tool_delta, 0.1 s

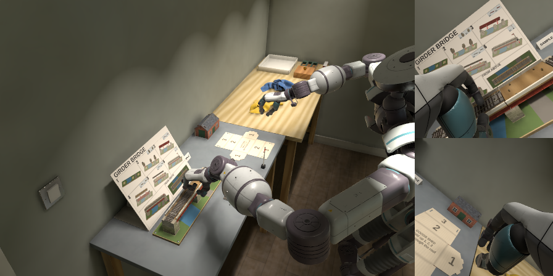R 324 916 1658, -25 94 23, -88 -32 35, 14, tips 21 41 153, 30 75 154, 5 75 154. L -78 981 1054, -15 99 5, 89 16 -43, 9, tips 24 -37 133, 26 -78 135, 9 -55 87. Camera 1939, -1 55 84, 100 2 0

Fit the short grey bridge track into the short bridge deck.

R501500500500500500499t500500500i500500500 L538524503518498502499t500500500i499500500m500501505
